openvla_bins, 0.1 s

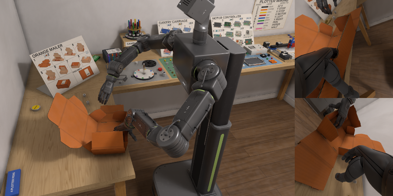R -245 12 1429, -38 77 52, -8 53 -84, 43, tips 12 13 104, 18 68 105, 3 69 105, -11 70 102, -23 71 92. L -110 204 1282, 8 85 51, 81 25 -53, 81, tips 13 22 96, 17 -101 97, 3 -101 98, -10 -101 96, -23 -97 78. Base. Camera 1769, 1 -82 -57

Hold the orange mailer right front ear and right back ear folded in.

132 133 122 129 116 136 146 128 128 128 128 128 128 128 128 128 128 128 128 128 128 128 128 128 128 128 128 128 255 128 128 128 128 128 128 128 128 128 128 128 128 128 128 128 128 128 128
